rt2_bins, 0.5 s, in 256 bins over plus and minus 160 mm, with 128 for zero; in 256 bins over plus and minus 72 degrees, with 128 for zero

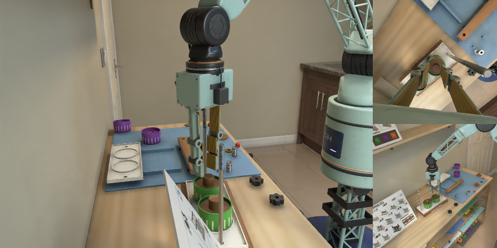R 792 404 135, 0 0 -100, -83 -55 -1, 41. Camera 957 1107 486, -16 -93 -32, -98 17 -3

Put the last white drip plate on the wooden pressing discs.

0 203 97 134 128 127 111 137
